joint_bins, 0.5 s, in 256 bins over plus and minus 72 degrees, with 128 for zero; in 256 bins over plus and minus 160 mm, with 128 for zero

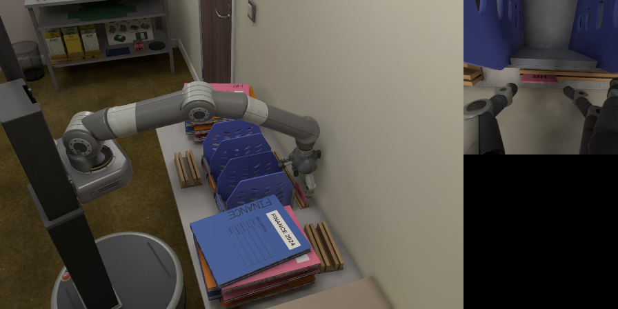R joints 36 65 14 55 -30 65 -114, 720 -367 86, 11 -1 -99, 32 95 3, 91, tips 0 -58 176, 30 125 157, 0 56 178, -30 125 157. Torso joints 732. Base. Camera -128 -1052 1181, 44 60 -67, 81 -58 1

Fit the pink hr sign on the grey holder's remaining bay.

128 129 128 127 128 128 128 153 128 128 128 128 128 128 128 128 128 128 128 128 128 128 128 128
